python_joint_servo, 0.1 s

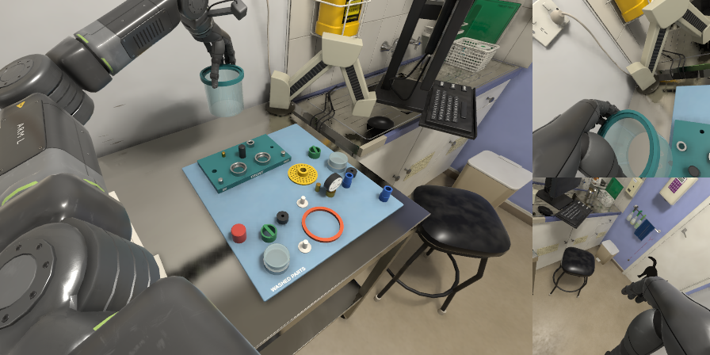R joints 121 65 -59 94 89 -115 28, 365 -385 483, 0 0 -100, 100 0 0, 96, tips 15 -12 123, 21 106 124, 4 106 125, -13 107 122, -28 104 102. L joints 108 77 -90 79 73 -75 29, 486 587 267, 1 0 -100, -88 -47 -1, 96, tips 15 17 120, 21 -110 122, 4 -109 124, -12 -105 122, -28 -103 103. Torso joints 379. Base. Head 41 45. Camera 52 55 552, 53 46 -71, 66 -75 0
right.servo_j([2.110, 1.141, -1.038, 1.648, 1.558, -2.007, 0.493])
right.gripper.move(0.096)
right.move_thumb(0.015, -0.012, 0.123)
right.move_index(0.021, 0.106, 0.124)
right.move_middle(0.004, 0.106, 0.125)
right.move_ring(-0.013, 0.107, 0.122)
right.move_little(-0.028, 0.104, 0.102)
left.servo_j([1.886, 1.350, -1.565, 1.376, 1.268, -1.315, 0.510])
left.gripper.move(0.096)
left.move_thumb(0.015, 0.017, 0.120)
left.move_index(0.021, -0.110, 0.122)
left.move_middle(0.004, -0.109, 0.124)
left.move_ring(-0.012, -0.105, 0.122)
left.move_little(-0.028, -0.103, 0.103)
torso.move(0.379)
base.move(0.000, 0.000, 0.000)
head.move(0.720, 0.787)

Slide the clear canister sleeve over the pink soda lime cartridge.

right.servo_j([2.110, 1.141, -1.038, 1.647, 1.557, -2.006, 0.492])
left.servo_j([1.888, 1.406, -1.549, 1.395, 1.278, -1.324, 0.465])
left.move_thumb(0.012, 0.005, 0.122)
left.move_index(0.021, -0.096, 0.126)
left.move_middle(0.004, -0.099, 0.126)
left.move_ring(-0.011, -0.100, 0.123)
